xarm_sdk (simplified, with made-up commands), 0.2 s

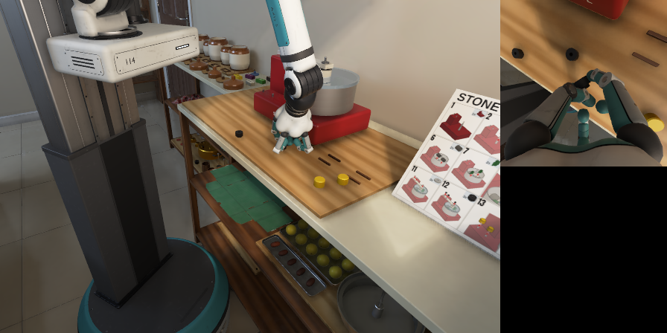R 453 228 920, -26 42 -87, 45 -74 -50, 32, tips 0 18 123, 19 -5 151, 16 22 108, -16 22 108, -19 -4 151. Base. Camera 755 -560 1347, -41 75 -53, 88 48 0
arm.set_servo_cartesian([452.7, 227.8, 920.5, -150.1, 0.2, 31.5])
arm.set_gripper_position(171)
arm.move_thumb(0.0, 17.7, 123.3)
arm.move_index(19.4, -5.0, 151.2)
arm.move_middle(15.8, 22.0, 108.4)
arm.move_ring(-16.1, 21.6, 108.3)
arm.move_little(-19.2, -4.2, 150.8)
base.move(0.0, 0.0, 0.0)

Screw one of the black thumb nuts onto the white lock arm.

arm.set_servo_cartesian([458.0, 216.4, 900.4, -149.9, 0.2, 30.9])
arm.set_gripper_position(168)
arm.move_thumb(0.0, 17.2, 123.2)
arm.move_index(9.8, -3.9, 147.4)
arm.move_middle(16.4, 22.4, 108.4)
arm.move_ring(-16.1, 21.7, 108.2)
arm.move_little(-9.3, -3.2, 147.0)
